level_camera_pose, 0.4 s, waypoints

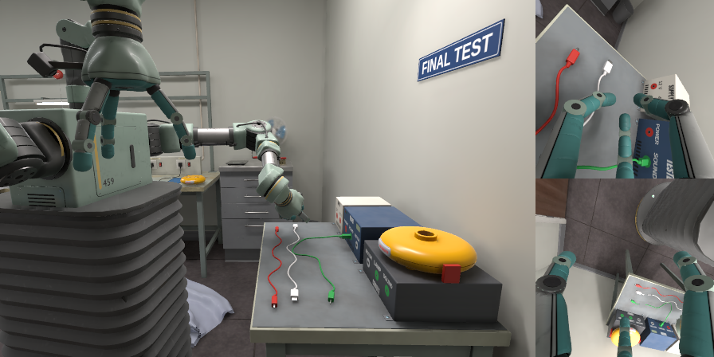R -197 35 401, 0 100 0, 19 0 98, 142, tips 0 -82 147, 71 41 147, -71 41 147. L 105 298 925, 40 57 72, 28 -82 50, 30, tips 0 23 146, 20 -11 146, -20 -11 147. Base. Camera 386, 0 18 98, 100 1 0
R451509350500600500519500598142t500500500i500500500m500500500 L526575481540557572528418550030t500500500i500500500m500500500 B500500500

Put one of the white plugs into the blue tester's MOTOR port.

L524586497509559581507419558029
